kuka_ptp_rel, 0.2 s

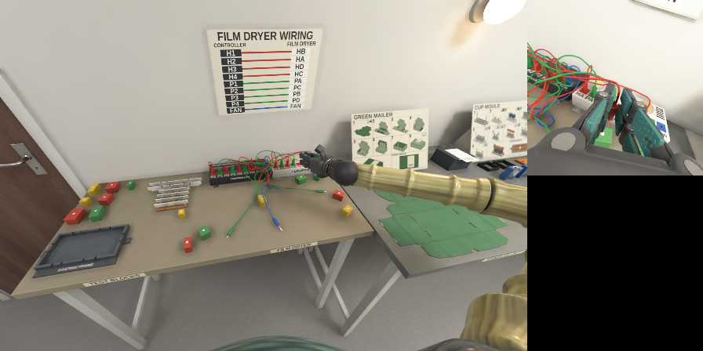R joints 93 81 77 124 14 35 79, 773 -407 138, 94 13 -32, 14 -99 0, 13. Torso joints 598. Base. Head -17 38. Camera 132 -26 610, 76 -23 -61, -29 -96 0

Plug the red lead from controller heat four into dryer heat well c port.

PTP_REL {A1 -3.35, A2 -2.22, A3 1.21, A4 -5.64, A5 -11.02, A6 -4.74, A7 9.01}
GRIP(0.0)
